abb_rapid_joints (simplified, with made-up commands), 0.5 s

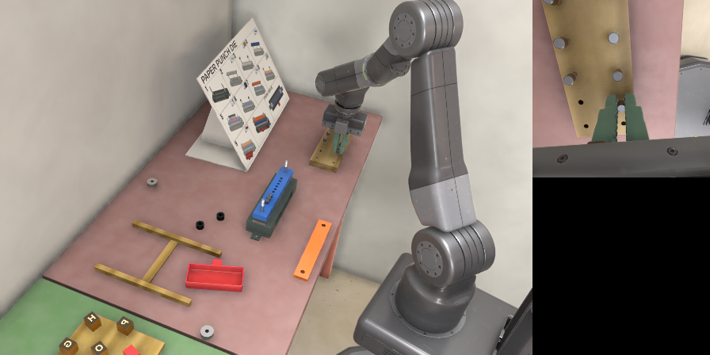R joints 30 40 87 0 53 -133, 460 -302 44, 0 0 -100, -97 -23 0, 8. Torso joints 383. Base. Camera 18 801 908, 40 -65 -65, -82 -57 7
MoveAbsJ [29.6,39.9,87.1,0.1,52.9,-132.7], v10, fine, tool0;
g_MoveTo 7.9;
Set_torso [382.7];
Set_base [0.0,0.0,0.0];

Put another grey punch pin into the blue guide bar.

MoveAbsJ [29.3,36.6,85.6,0.1,57.7,-132.5], v80, fine, tool0;
g_MoveTo 0.0;
Set_base [-0.1,-0.1,0.0];
